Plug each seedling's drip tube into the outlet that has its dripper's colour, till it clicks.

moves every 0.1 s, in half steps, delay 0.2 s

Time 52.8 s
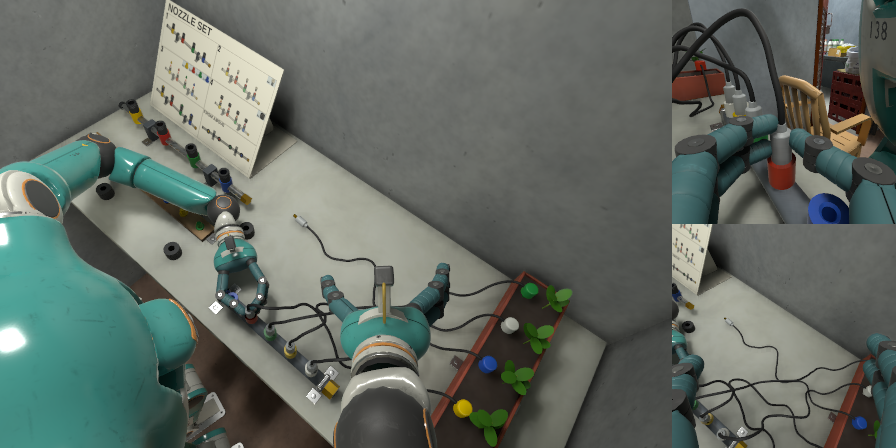C557 R528616304515559580597478498126t500425646i512574647m488574647e533618193 L474692323534509406406507467008t500512643i512488645m488484646e384671399

L501494498
hold
L501496498
hold
hold
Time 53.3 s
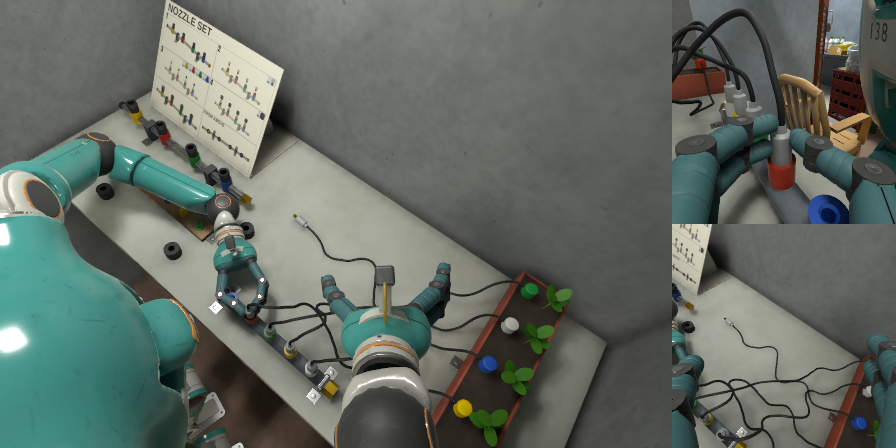C557 R528615304515558580597478498126t500425646i512574647m488574647e533617193 L474692323534510406406507467008t500512643i512488645m488485646e384670399

L501498498
L501500498
Lt500482491i500513494m500516493
Lt500497498i500501499m500504498
Lt500509501i500492501m500496500
Lt500510502i500491501m500495501
Lt500510502i500491501m500494501
L497502503t500507502i500494501m500495501
L494498513t500503500
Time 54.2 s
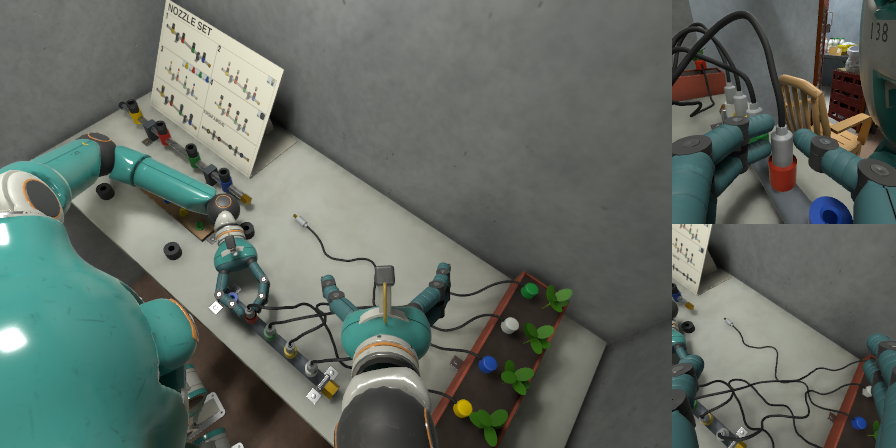C557 R528615304515558580597478498126t500425646i512574647m488574647e533617193 L475692323534509406406507467019t500518644i512482646m488482646e385671399

L491494526504498501500t500501500i500499500
L492490529512496507500
L493486528521494515500
L497482529528492520500
L500482531529490521500
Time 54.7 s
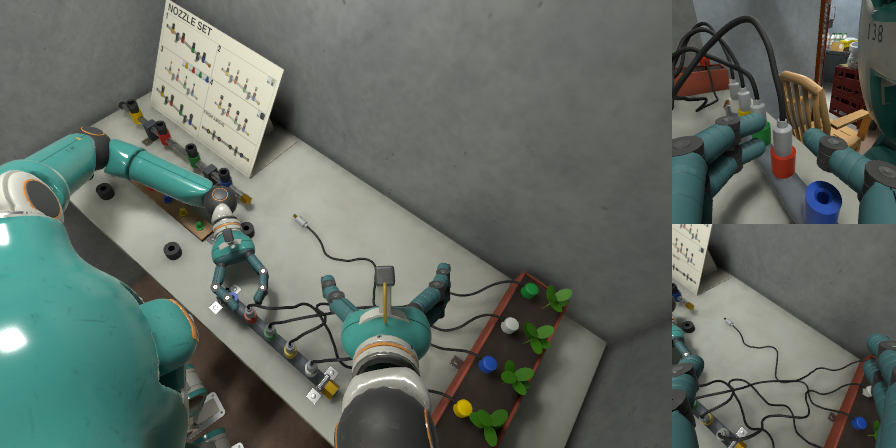C557 R528615304515559580597478498126t500425646i512574647m488574647e533617193 L473690328535516408406506465030t500524645i512477646m488477647e382662403

L503482534528490520500e510410532
L505482535528492520500
L511482537529492521500
L515484541529490521500
L519484544528490520500
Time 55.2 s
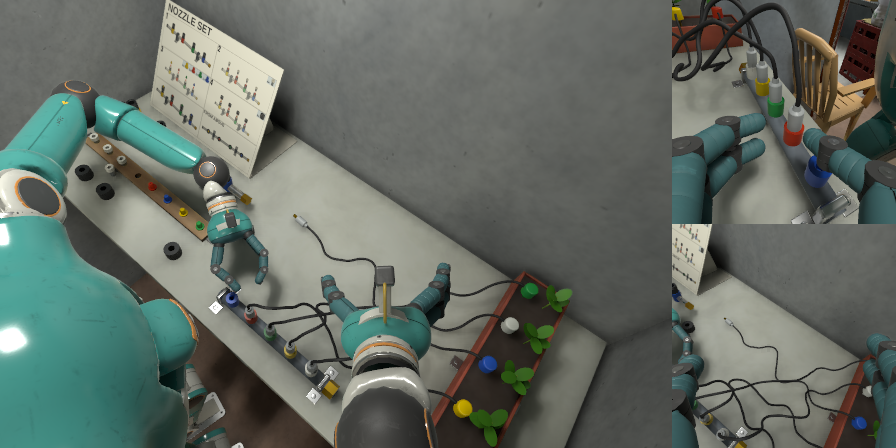C557 R528616304515559580597478498126t500425646i512574647m488574647e533618193 L473686337537544418409499459030t500524645i512477646m488477647e384643410

L523486547529492521500
L528488551530492520500
L531490554530490520500
L532494555529490521500
L534498556528490520500
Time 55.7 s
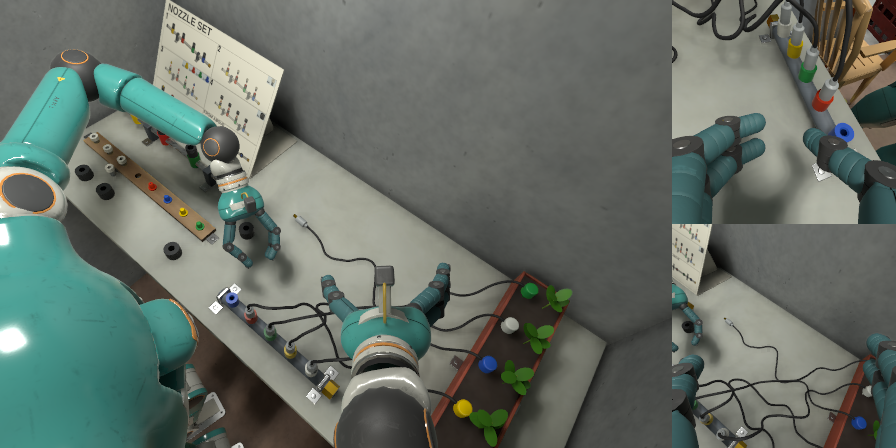C557 R528615304515559580597478498126t500425646i512574647m488574647e533617193 L479683349532570437414495450030t500524645i512477646m488477647e391629413

L537502559528490520500
L539504560530492520500
L538508557530492520500e565484494
L538512557530490520500
L537516553529490521500
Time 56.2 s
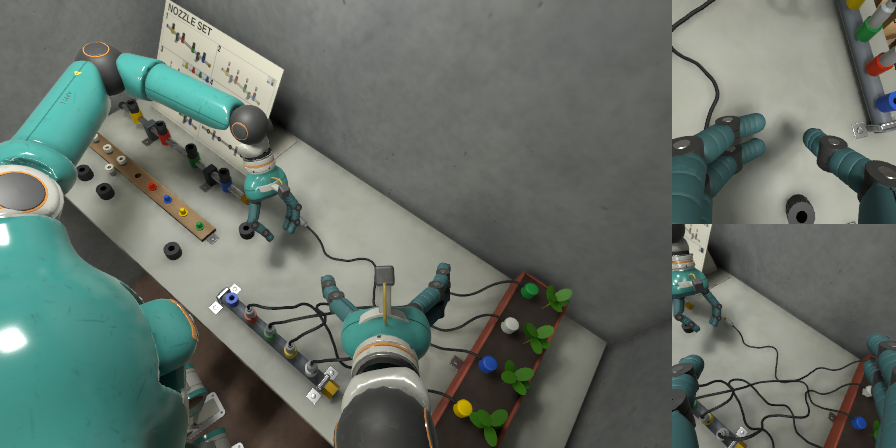C557 R528615304515559580597478498126t500425646i512574647m488574647e533617193 L489683368520591464421494440030t500524645i512477646m488477647e409624413

L536522550529492521500
L533528545529492518500
L528530538529490518500
L521532528527492517500
L514532517524494515500
